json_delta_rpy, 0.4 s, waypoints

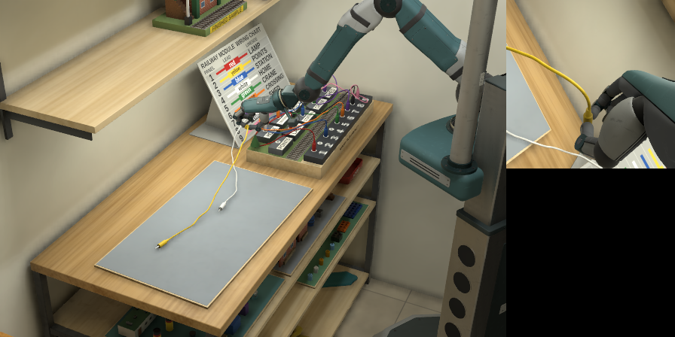R 556 410 971, 41 12 -90, 57 74 36, 2, tips 18 34 107, 19 56 108, 6 45 65. Base. Camera -1200 1541 2102, 71 -47 -52, -55 -84 0

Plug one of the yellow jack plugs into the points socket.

{"arm": {"position": {"x": -7.0, "y": -45.9, "z": 21.0}, "rotation": {"roll": 12.9, "pitch": 16.9, "yaw": -15.8}, "grip": 0.00, "thumb": {"thumb_x": 0.3, "thumb_y": 3.1, "thumb_z": -1.2}, "index": {"index_x": 0.8, "index_y": -3.7, "index_z": -1.9}, "middle": {"middle_x": 0.0, "middle_y": -0.5, "middle_z": 0.4}}}
